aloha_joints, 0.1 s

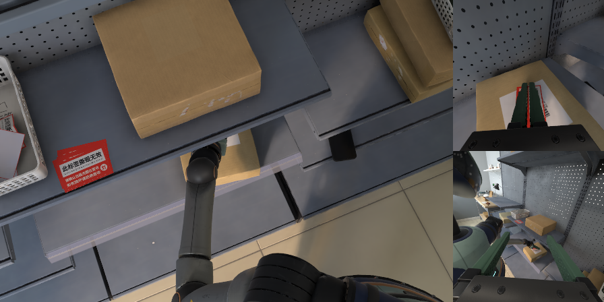R joints 70 28 -6 120 -63 83 4, 285 -63 682, -5 98 -21, 100 5 0, 80. L joints -19 25 21 89 -141 25 -11, 425 516 82, 80 22 -56, 26 -97 0, 4. Torso joints 331. Camera 5 281 1245, 28 14 -95, 39 -92 -2
[-0.323, 0.434, 0.374, 1.561, -2.466, 0.444, -0.197, 0.04, 1.221, 0.497, -0.112, 2.096, -1.105, 1.449, 0.061, 1.00, 0.331]

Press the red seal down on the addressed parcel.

[-0.327, 0.433, 0.372, 1.557, -2.463, 0.442, -0.199, 0.08, 1.222, 0.496, -0.114, 2.095, -1.106, 1.449, 0.061, 1.00, 0.331]
